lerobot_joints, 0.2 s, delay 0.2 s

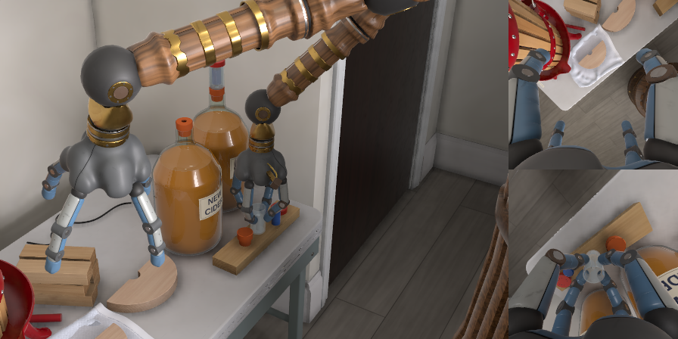R joints -83 -48 51 66 57 -44 27, 362 -587 81, 3 4 -100, 87 -50 0, 30, tips 0 -24 178, 25 1 178, 0 25 178, -24 0 178. L joints -78 65 104 92 -51 -73 34, 645 -92 417, 17 -17 -97, -55 -84 5, 195, tips 0 110 179, 110 0 179, 0 -110 179, -110 0 179. Torso joints 530. Camera 456 842 1084, -5 -85 -52, -100 5 1
{"right_j1.pos": -82.6, "right_j2.pos": -48.1, "right_j3.pos": 51.5, "right_j4.pos": 66.4, "right_j5.pos": 57.1, "right_j6.pos": -44.5, "right_j7.pos": 26.5, "right_grip.pos": 15, "right_thumb_x.pos": 0.0, "right_thumb_y.pos": -24.0, "right_thumb_z.pos": 177.7, "right_index_x.pos": 25.1, "right_index_y.pos": 0.7, "right_index_z.pos": 177.7, "right_middle_x.pos": -0.4, "right_middle_y.pos": 25.3, "right_middle_z.pos": 177.8, "right_ring_x.pos": -24.3, "right_ring_y.pos": -0.3, "right_ring_z.pos": 178.1, "left_j1.pos": -77.9, "left_j2.pos": 65.4, "left_j3.pos": 103.7, "left_j4.pos": 92.5, "left_j5.pos": -51.0, "left_j6.pos": -72.9, "left_j7.pos": 33.5, "left_grip.pos": 100, "left_thumb_x.pos": 0.0, "left_thumb_y.pos": 109.8, "left_thumb_z.pos": 178.8, "left_index_x.pos": 109.8, "left_index_y.pos": 0.0, "left_index_z.pos": 178.8, "left_middle_x.pos": 0.0, "left_middle_y.pos": -109.8, "left_middle_z.pos": 178.8, "left_ring_x.pos": -109.8, "left_ring_y.pos": 0.0, "left_ring_z.pos": 178.8, "t1.pos": 529.7}

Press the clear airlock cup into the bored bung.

{"right_j1.pos": -80.5, "right_j2.pos": -48.5, "right_j3.pos": 50.5, "right_j4.pos": 68.6, "right_j5.pos": 54.8, "right_j6.pos": -43.2, "right_j7.pos": 27.9, "right_grip.pos": 8, "right_thumb_x.pos": 0.0, "right_thumb_y.pos": 5.2, "right_thumb_z.pos": 158.6, "right_index_x.pos": -16.1, "right_index_y.pos": -0.1, "right_index_z.pos": 148.5, "right_middle_x.pos": 0.0, "right_middle_y.pos": -16.3, "right_middle_z.pos": 148.3, "right_ring_x.pos": 16.4, "right_ring_y.pos": -0.2, "right_ring_z.pos": 148.0, "left_j1.pos": -77.9, "left_j2.pos": 65.4, "left_j3.pos": 103.8, "left_j4.pos": 92.6, "left_j5.pos": -51.0, "left_j6.pos": -72.9, "left_j7.pos": 33.5, "left_grip.pos": 100, "left_thumb_x.pos": 0.0, "left_thumb_y.pos": 109.8, "left_thumb_z.pos": 178.8, "left_index_x.pos": 109.9, "left_index_y.pos": 0.0, "left_index_z.pos": 178.8, "left_middle_x.pos": 0.0, "left_middle_y.pos": -109.9, "left_middle_z.pos": 178.8, "left_ring_x.pos": -109.9, "left_ring_y.pos": 0.0, "left_ring_z.pos": 178.8, "t1.pos": 529.8}
